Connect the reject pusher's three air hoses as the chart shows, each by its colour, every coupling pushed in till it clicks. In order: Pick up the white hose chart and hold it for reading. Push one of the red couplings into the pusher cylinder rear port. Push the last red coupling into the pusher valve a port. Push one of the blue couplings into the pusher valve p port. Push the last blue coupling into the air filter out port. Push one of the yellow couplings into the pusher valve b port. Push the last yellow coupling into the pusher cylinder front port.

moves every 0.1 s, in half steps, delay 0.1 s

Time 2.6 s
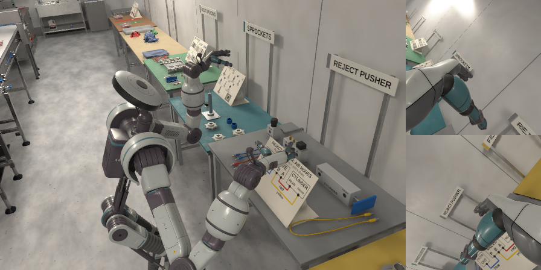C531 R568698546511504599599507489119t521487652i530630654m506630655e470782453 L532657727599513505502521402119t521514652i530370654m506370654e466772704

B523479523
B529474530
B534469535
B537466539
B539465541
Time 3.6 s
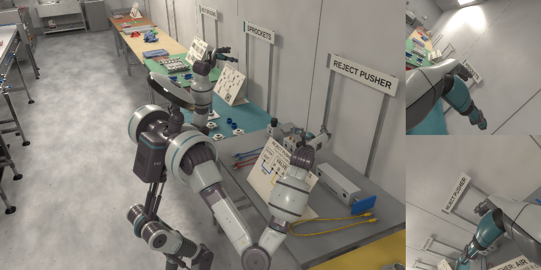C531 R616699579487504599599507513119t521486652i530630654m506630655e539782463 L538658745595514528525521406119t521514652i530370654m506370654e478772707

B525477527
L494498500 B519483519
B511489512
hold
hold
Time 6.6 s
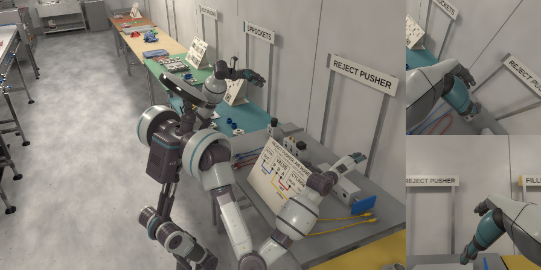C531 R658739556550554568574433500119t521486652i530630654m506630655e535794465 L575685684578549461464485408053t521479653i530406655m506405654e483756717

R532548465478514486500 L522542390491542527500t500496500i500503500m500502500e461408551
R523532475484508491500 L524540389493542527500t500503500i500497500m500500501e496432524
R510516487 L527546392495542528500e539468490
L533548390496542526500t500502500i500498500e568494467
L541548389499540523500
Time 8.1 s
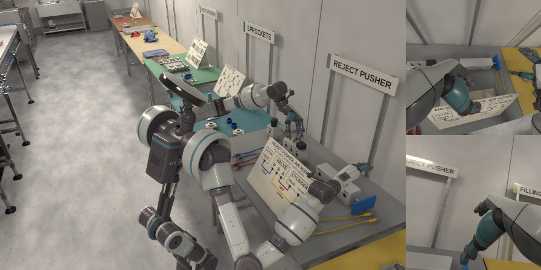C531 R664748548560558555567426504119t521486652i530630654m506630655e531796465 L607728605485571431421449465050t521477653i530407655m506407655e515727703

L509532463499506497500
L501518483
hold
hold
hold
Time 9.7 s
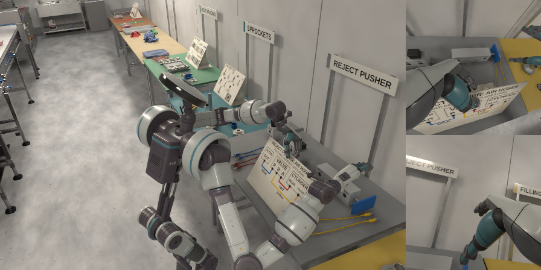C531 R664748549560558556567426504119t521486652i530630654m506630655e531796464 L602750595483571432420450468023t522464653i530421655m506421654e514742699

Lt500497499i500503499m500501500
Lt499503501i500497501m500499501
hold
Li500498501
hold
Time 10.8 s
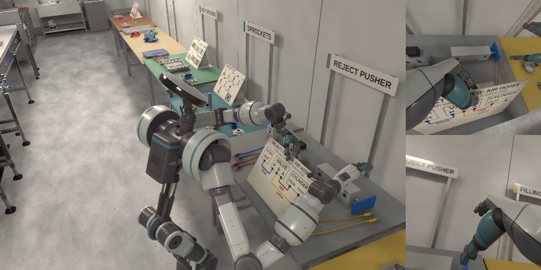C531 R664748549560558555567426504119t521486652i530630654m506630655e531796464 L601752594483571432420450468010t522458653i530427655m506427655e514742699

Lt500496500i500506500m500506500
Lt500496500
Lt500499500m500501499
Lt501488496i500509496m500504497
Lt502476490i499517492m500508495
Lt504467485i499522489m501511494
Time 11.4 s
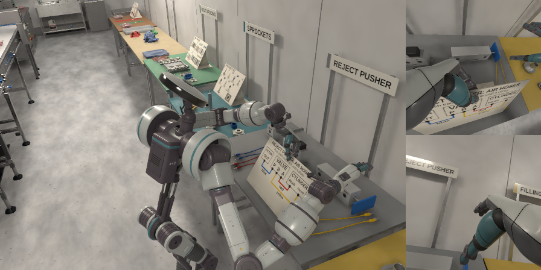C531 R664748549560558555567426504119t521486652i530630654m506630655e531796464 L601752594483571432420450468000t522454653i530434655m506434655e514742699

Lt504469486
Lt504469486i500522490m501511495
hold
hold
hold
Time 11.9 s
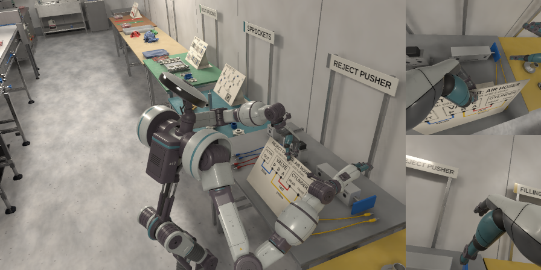C531 R664748549560558555567426504119t521486652i530630654m506630655e531796464 L601752594483571432420450468000t521452653i528435654m506434654e514742699

hold
hold
hold
hold
hold
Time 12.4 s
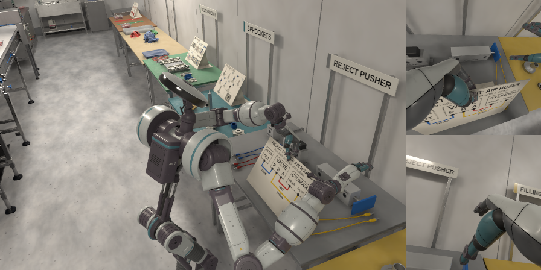C531 R664748549560558555567426504119t521486652i530630654m506630655e531796464 L601752594483571432420450468000t521452653i528435654m506435654e514742699

hold
hold
hold
hold
hold
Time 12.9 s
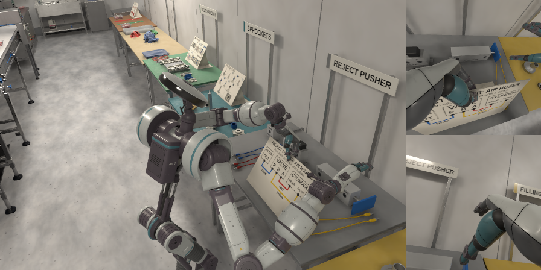C531 R664748549560558555567426504119t521486652i530630654m506630655e531796464 L601752594483571432420450468000t521452653i528435654m506435654e514742699

hold
hold
hold
hold
hold
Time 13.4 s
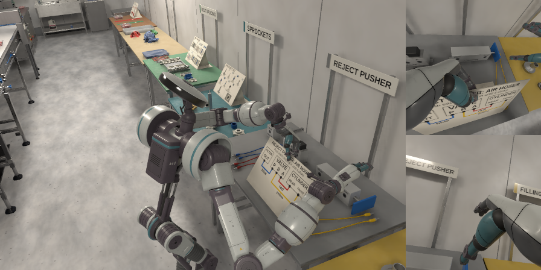C531 R664748549560558555567426504119t521486652i530630654m506630655e531796464 L601752594483571432420450468000t521452653i528435654m506435654e514742699

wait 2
Ri499500500m500492500
Ri496500500m500468494
Ri493500499m501438471
Ri493500499m502436445
hold
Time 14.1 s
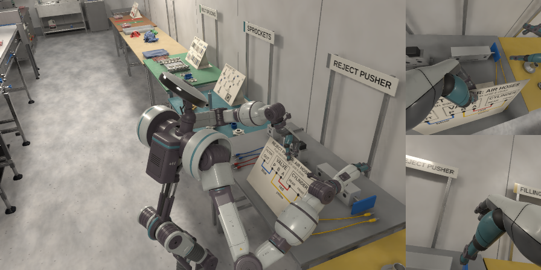C531 R664748549560558555567426504105t521486652i526629653m506595647e531796464 L601752594483571432420450468000t521452653i528435654m506435654e514742699

hold
Rm501497491
Rm501499493
hold
hold
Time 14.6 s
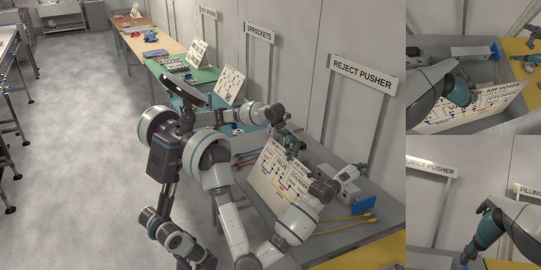C531 R664748549560558555567426504085t521486652i522629653m508554598e531796464 L601752594483571432420450468000t521452653i528435654m506435654e514742699

hold
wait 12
Rt500503501i500490502 L498492506
Rt500507501i500486502 L496482509
Rt500510501i500485501 L495466517
Rt500511500i500488500 L492450525500498500500
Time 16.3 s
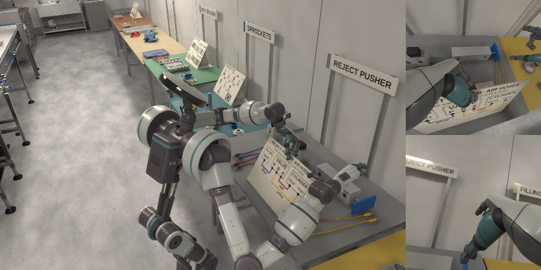C531 R664748549560558555567426504078t522489653i522621654m509554593e531796464 L601750595483571432420450468000t521452653i527435654m506434654e514742700

Rt500510500i500489500 L488428540
Rt500510500i500494500 L481410551
Rt500510500i500495500 L472398567499498502500
Rt500506500 L463398578e466444545
Rt500505500 L454406591499496502500e452450554
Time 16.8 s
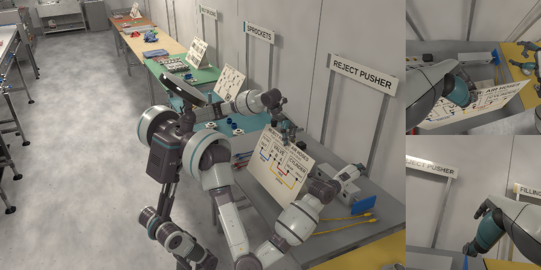C531 R664748548560557556567426504054t522506653i522606654m509554593e531796464 L597732605484571431420450467000t521452653i527436654m506434654e511733706

R498500504t500502500i500497500 L444418598500496500500e440460557
R492506518500498500500t500506500i500494500m500500498 L433438604501496503500e429476562
R485510541500494500500t500502500i500501500m500500499 L425446608501496503500e418482563
R475520570497488503500 L422460610499496502500
R465522594493482506500m500500501 L417466611499496502500
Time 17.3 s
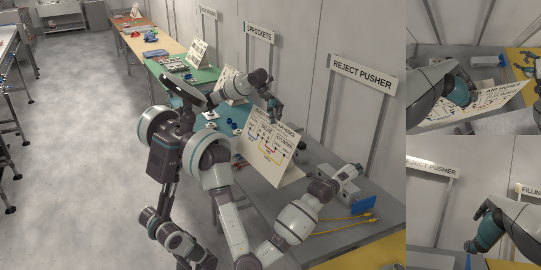C531 R663749551560557556567426505045t522512653i522600654m509554592e531797465 L584714627487571431421451463000t521452653i527436654m506434654e495724720

R456524607490478509500 L415474610499496502500
R449524613489474511500 L414476609499494502500
R444520615487470510500e555464488 L410480608
R442516614485468511500e566456488 L408484607500496504500
R438510613483468510500e576444488 L406486606500494504500
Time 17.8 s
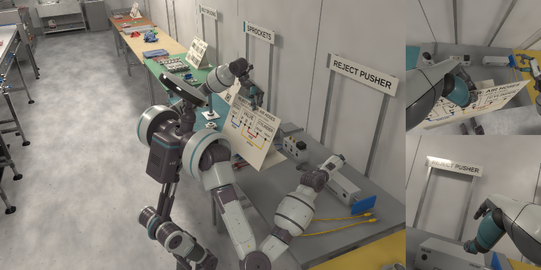C531 R653755576546565561569431522047t522512653i522604654m509554593e540792465 L563706654491571430423451460000t521452653i527436654m506434654e469725733

R433504609482468512500e585432488 L406486606499494502500
R426500606480466511500e593424491 L404490605499494502500
R421494602481464509500e600414498 L401494602499496502500
R418488598479462509500e606406505 L400492599501494503500
R419486592479464509500e607402514 L402496596501494503500
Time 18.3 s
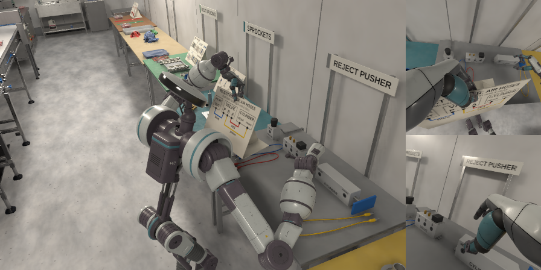C531 R635757603523577559565442550047t522512653i522604654m509554593e561777464 L540703680495571430425451456000t521452653i527436654m506434654e438726740

R427486576482468506500e592410519 L414496581499496502500
R439488559486474503500e572424519 L428500565499498502500
R444490551488476504500e567416517 L439500553499498502500
R448488548488478504500e564422524 L441498549499496502500
R447490545488478502500 L439502548499496502500
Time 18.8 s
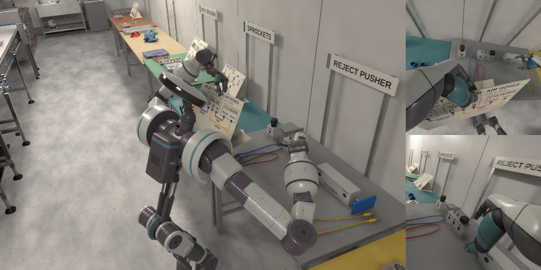C531 R614755623504587549549456575047t522512653i522604654m509554593e582756469 L516702701498571430427451452000t521452653i527436654m506434654e412726739

R443490548488478502500 L436502551501496503500
R441494549488478502500 L433502552
R431494556487474501500 L422504558499496502500
R419498564483470499500 L409506564499494502500e387476464
R407502572482466497500 L394508567499494502500e366462451
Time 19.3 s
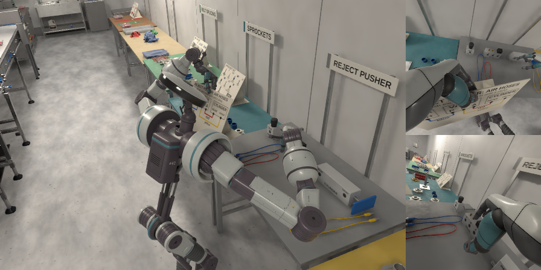C531 R599754635495592539534465587047t522512653i522604654m509554593e594755483 L500703714500571430429450450000t521452653i527436654m506434654e392724735

R400510575480466496500 L383510568500494500500e357446437
R401522572480466496500 L381516563e359434427
R408526566483468493500 L386514555500496500500e367414414
R414540562485470494500 L391518548499494502500e382406410
R415548564486470492500 L385518543e389400398
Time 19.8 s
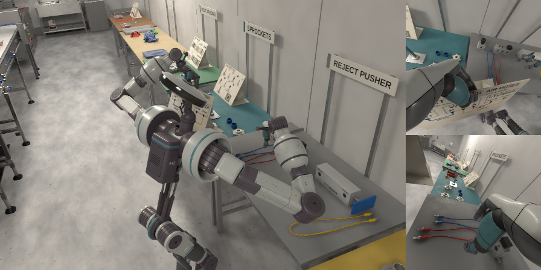C531 R575758652491597521506479598047t522512653i522604654m509554593e603765516 L472707730503571430431450447000t521452653i527436654m506434654e358709718

R412566565484470491500 L377526542499494502500e403410395
R414576566485470489500 L368526543500494500500t504469486m501510495e417426396
R418584563487470490500 L367528540500494500500e433442405
R423594561489472491500 L367530534e445454414
R432596554490474492500 L372532527501496503500e454466423
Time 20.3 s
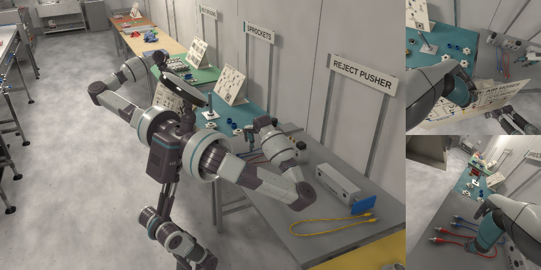C531 R554775667495600506479493597047t522512653i522604654m509554593e602773544 L441713740507571430434450444000t520452653i527436654m506434654e335688693

R445592544492478492500e499494549 L379530521501496503500
R457584532495484496500e521462528 L391530518
R476558521499490497500e528452510 L408522512499498502500
R487540510502494501500e517472501 L430520508
R497518503e509488495 L453514504
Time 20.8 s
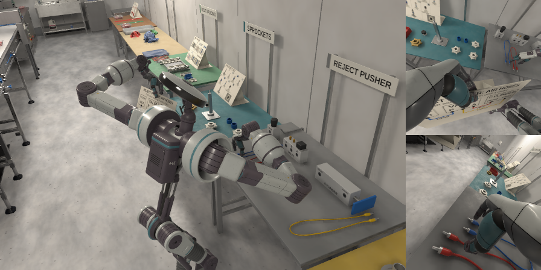C531 R541796677501600499462501592047t522512653i522604654m509554593e602771557 L411720745509571430436450441000t520452653i527436654m506434654e326682676

L473508502
L488502502
hold
hold
hold
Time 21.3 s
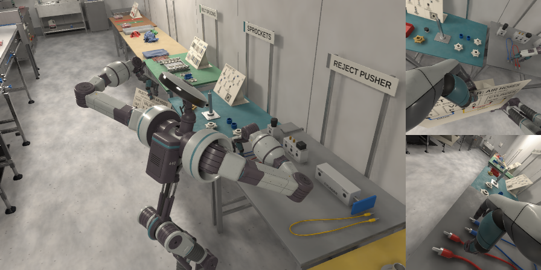C531 R540799678500600500461500592047t522512653i522604654m509554593e603770556 L404723746509571430436450441000t520452653i527436654m506434654e325682673

hold
hold
hold
hold
hold
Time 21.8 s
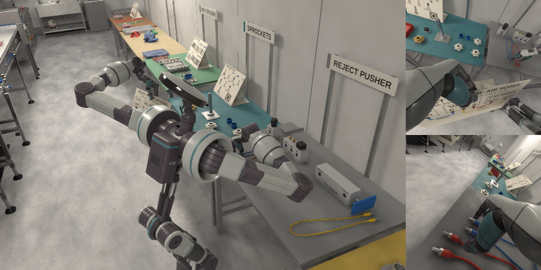C531 R540799678500600500461500592047t522512653i522604654m509554593e603770556 L404723746508571430436450441000t520452653i527436654m506434654e325682673

hold
hold
hold
hold
hold
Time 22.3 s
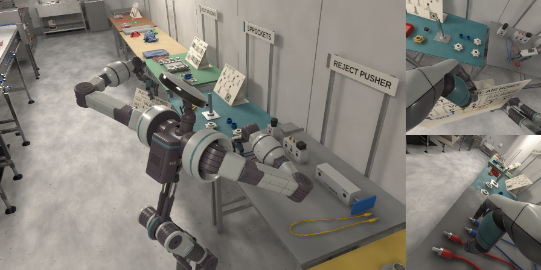C531 R540799678500600500461500592047t522512653i522604654m509554593e603770556 L404723746508571430436450441000t520452653i527436654m506434654e325682673

hold
hold
hold
hold
hold
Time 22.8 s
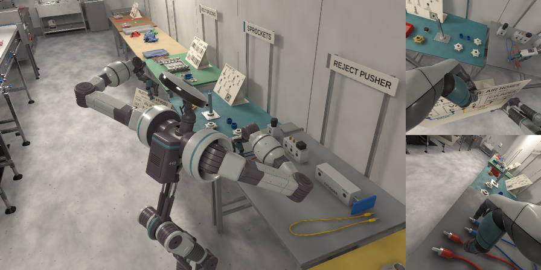C531 R540799678500600500461500592047t522512653i522604654m509554593e603770556 L404723746508571430436450441000t520452653i527436654m506434654e325682673

hold
hold
hold
hold
hold
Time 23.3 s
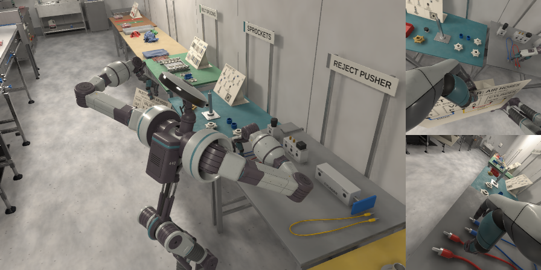C531 R540799678500600500461500592047t522512653i522604654m509554593e603770556 L404723746508571430436450441000t520452653i527436654m506434654e325682673

hold
hold
hold
hold
hold
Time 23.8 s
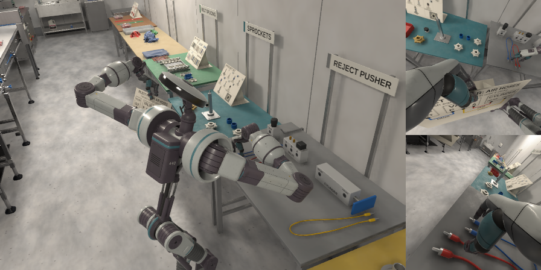C531 R540799678500600500461500592047t522512653i522604654m509554593e603770556 L404723746508571430436450441000t520452653i527436654m506434654e325682673

R492502494
R485504489
R478508486500502500500
R476512486
R479526487
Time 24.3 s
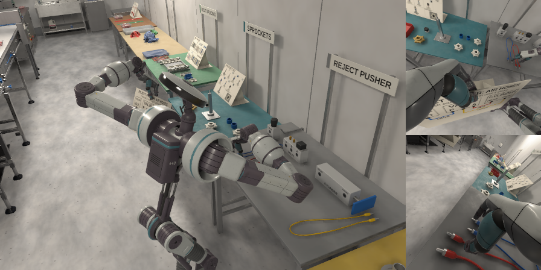C531 R538799676500600500462500592047t522512653i522604654m509554593e603771555 L404723746508571430436450441000t520452653i527436654m506434654e325682673

R488536493
R495536496e497508492
R498526499e504494495
R501520498e510484498
R502514501e509482499 Lt505468486
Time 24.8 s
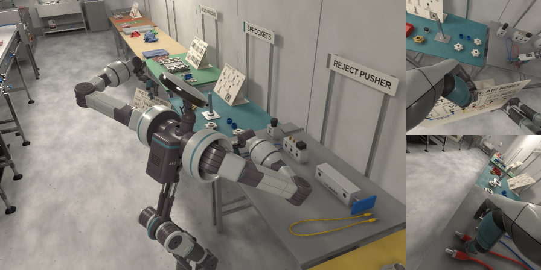C531 R535807674500600500462500592047t522512653i522604654m509554593e602773554 L404723746508571430436450441000t520452653i527436654m506434654e325682673

Re507490499
hold
Ri499500500
L500498500
hold
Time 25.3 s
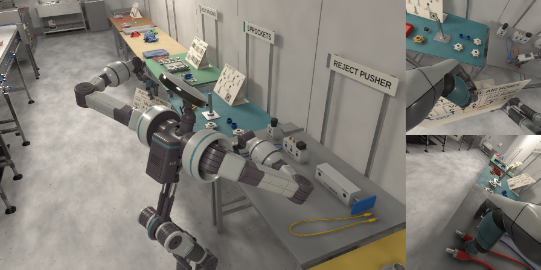C531 R535808674500600501462499592047t522512653i522604654m509554593e603770553 L404723746508571430436450441000t520452653i527436654m506434654e325682673

hold
R501506503498506499500t500502498i500497495
R500508504498512499500t501505492i501495492
R499510508500514500500i501495492
R497512507500514500500i501496492
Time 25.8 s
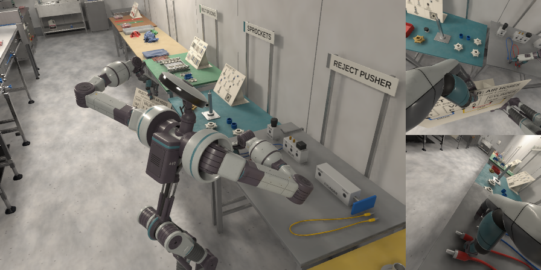C531 R535809675500600500465500594044t522513651i522600650m509554593e603771554 L404723745508571430436450441000t520452653i527436654m506434654e325682673

R497510507500514500500t500503494i501496492
R498510506501512498500t501506490i501496492
R498512504501508498500t502506490i502496493
R499510502500506500500t501505492i501496496
R502510501t501504496i501496498
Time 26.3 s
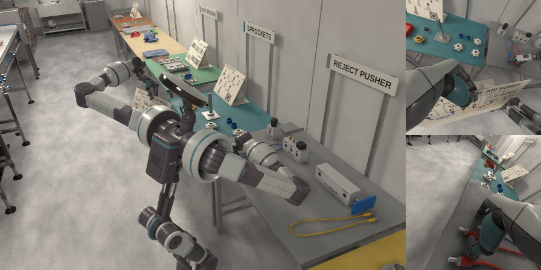C531 R534811676500600500475500597031t523522637i524593637m509554593e601775555 L404723746508571430436450441000t520452653i527436654m506434654e325682673

R500508500t500504499i500496500
R500506500t500503500i500495500
R500504500i500495500
Rt501502500i501495500
Rt501504500i501495500
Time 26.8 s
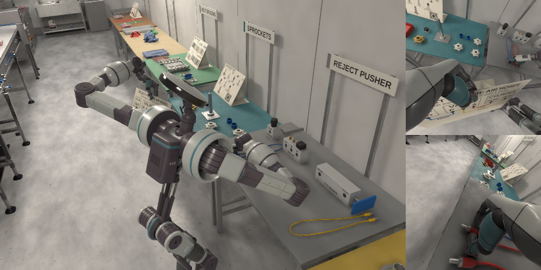C531 R534813677500600500477500597023t524527634i525586635m509554593e600775555 L404723745508571430436450441000t520452653i527436654m506434654e325682673

Rt500504499i500495500
Rt500504500i501495501
R500502500t499504500i500496501
Rt500503500i501496500
R500504500t500504500i500495500
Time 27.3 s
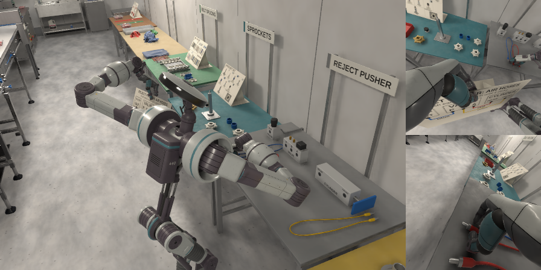C531 R534813677500600500477500597014t524532633i526579635m509554593e600775555 L404723746508571430436450441000t520452653i527436654m506434654e325682673

R501504498t500504500i500495500
R501504498t500504500i500496501
Rt500504500i500496501
Rt500504500i500496501
Rt500504500i500496501
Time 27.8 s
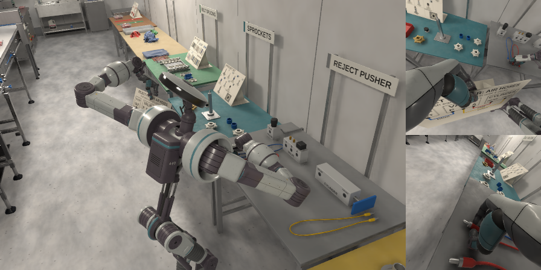C531 R534813677500600500477500597005t524538633i527572635m509554593e600776555 L404723745508571430436450441000t520452653i527436654m506434654e325682673

Rt500503498i500498499m500500499 Lt506468486m500511495
Rt501511495i502491495m500500497
Rt502517491i503485491m500499496
Rt502518491i503484491m500500496
Rt503520491i502483491m500500496 Lm501509496
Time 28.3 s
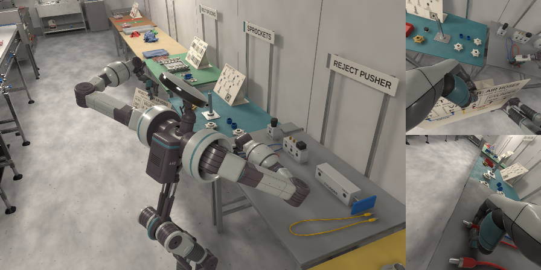C531 R534813677500600500477500597001t524540633i528569634m509554590e600776555 L404723746508571430436450441000t520452653i527436654m505434654e325682673

Rm500500496
Rm500500496
Rt505519491m500500496
R500504500
Ri502483490m500500496
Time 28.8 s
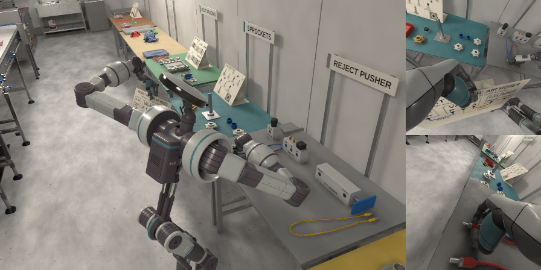C531 R534813676500600500477500597000t522541633i529568634m509554584e600776555 L404723745508571430436450441000t520452653i527435654m505434655e325682673

hold
hold
Rm500501498
hold
hold
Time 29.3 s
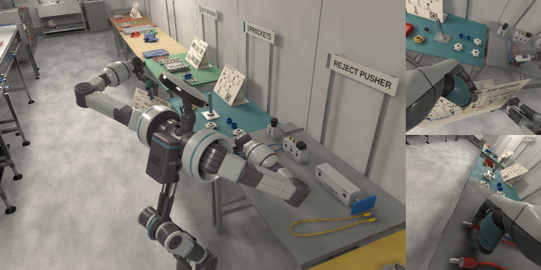C531 R534813676499600500477500597000t523541633i527568634m509554580e600776554 L404723745508571430436450441000t520452653i527435654m505434655e325682673

hold
hold
hold
hold
hold
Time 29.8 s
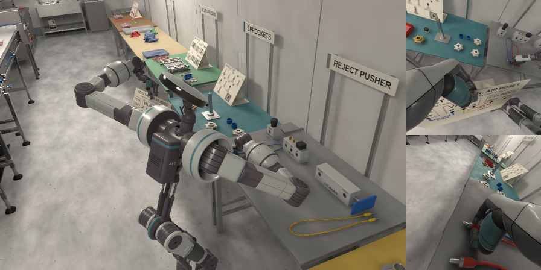C531 R534813676499600500477500597000t523541633i527568634m509555579e600776554 L404723745508571430436450441000t520452653i527435654m505434655e325682673

hold
hold
hold
hold
hold
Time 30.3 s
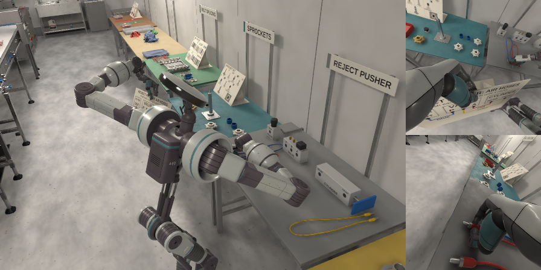C531 R534813676499600500477500597000t523541633i527568634m509555579e600776554 L404723745508571430436450441000t520452653i527435654m505434655e325682673

hold
hold
hold
hold
hold
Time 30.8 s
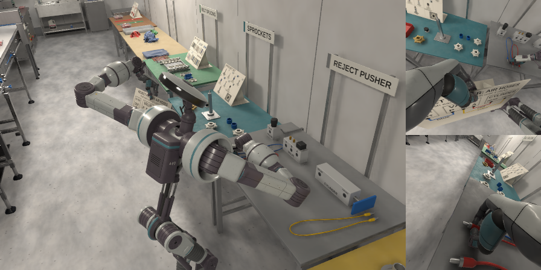C531 R534813676499600500477500597000t523541633i527568634m509555579e600776554 L404723745508571430436450441000t520452653i527435654m505434655e325682673

hold
hold
Rt506520491m500501500
hold
Lm502510495
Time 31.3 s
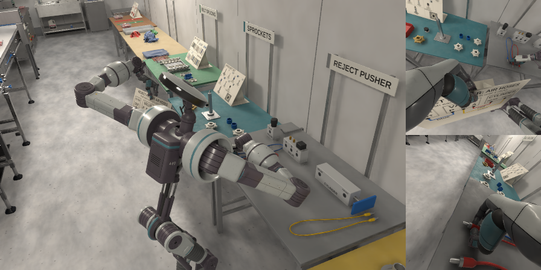C531 R534813676499600500477500597000t523541633i527568634m509555579e600776554 L404723745508571430436450441000t520452653i527435654m505434655e325682673

hold
hold
Lm501511494
hold
hold
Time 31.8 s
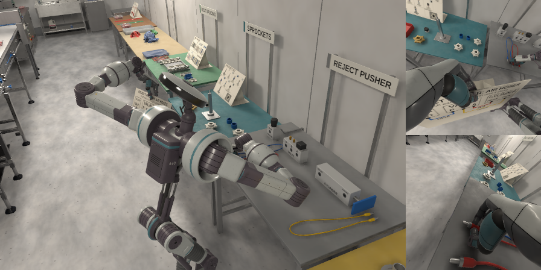C531 R534813676499600500477500597001t524541633i527568634m509556579e600776554 L404723745508571430436450441000t520452653i527436654m506434655e325682673

hold
hold
hold
hold
hold
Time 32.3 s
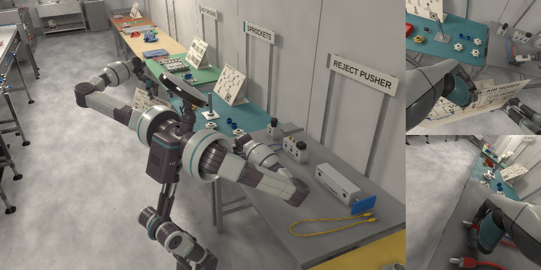C531 R534813676499600500477500597001t524541633i527568634m509556579e600776554 L404723745508571430436450441000t520452653i527436654m506434654e325682673

hold
hold
hold
hold
hold
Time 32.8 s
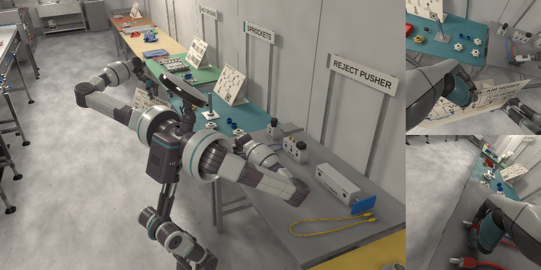C531 R534813676499600500477500597001t524541633i527568634m509556579e600776554 L404723745508571430436450441000t520452653i527436654m506434654e325682673

hold
hold
hold
hold
hold
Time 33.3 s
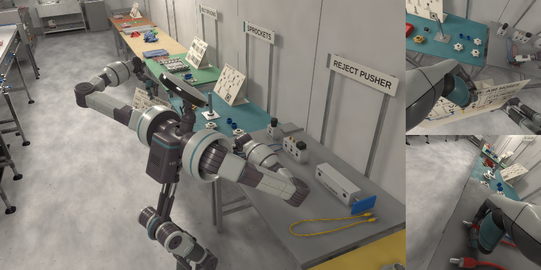C531 R534813676499600500477500597001t524541633i527568634m509556579e600776554 L404723745508571430436450441000t520452653i527436654m506434654e325682673

hold
hold
hold
hold
hold
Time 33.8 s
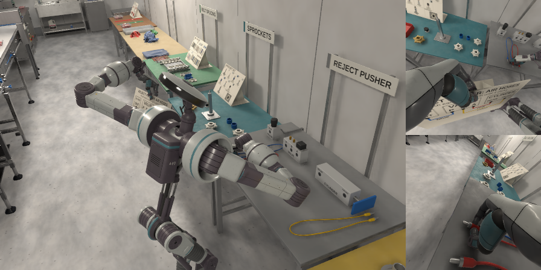C531 R534813676499600500477500597001t524541633i527568634m509556579e600776554 L404723745508571430436450441000t520452653i527436654m506434654e325682673

hold
hold
hold
hold
hold
